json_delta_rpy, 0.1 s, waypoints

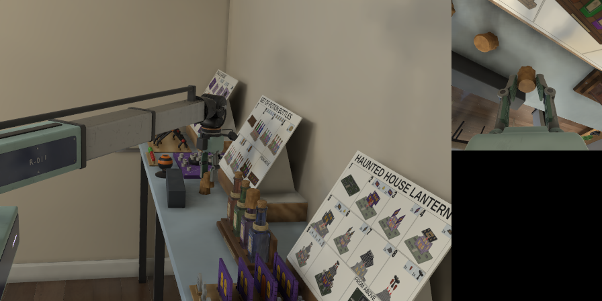R 667 729 899, 0 0 -100, 50 -87 0, 37. Base. Camera 315 -989 1429, 22 94 -25, 98 -21 5

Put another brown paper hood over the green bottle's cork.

{"arm": {"position": {"x": 10.2, "y": -107.7, "z": 78.5}, "rotation": {"roll": 0.0, "pitch": 0.0, "yaw": -0.8}, "grip": 0.35}, "base": {"forward": 0.0, "left": 0.2, "turn_left": 0.0}}
